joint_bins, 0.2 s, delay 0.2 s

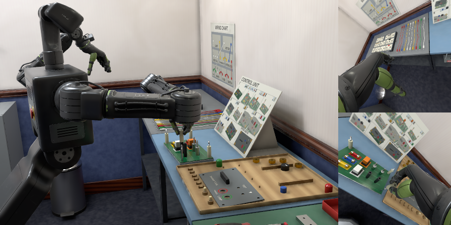R joints 84 28 -85 119 49 -101 96, 451 -60 138, 1 -1 -100, 98 -18 2, 7, tips 15 35 124, 24 56 125, 6 58 125, -10 42 56, -22 42 51. L joints 108 104 -65 117 86 -99 29, 300 502 321, 0 0 -100, -94 -35 1, 96, tips 15 12 123, 21 -106 124, 4 -106 125, -13 -107 122, -28 -104 102. Torso joints 359. Base. Camera -176 -1339 579, 40 88 -25, 90 -42 -5

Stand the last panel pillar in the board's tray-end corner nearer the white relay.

127 128 128 129 127 128 129 0 128 128 128 128 128 128 128 128 128 128 128 128 128 128 128 128 128 128 128 128 128 128 255 128 128 128 128 128 128 128 128 128 128 128 128 128 128 128 128 128 128 128
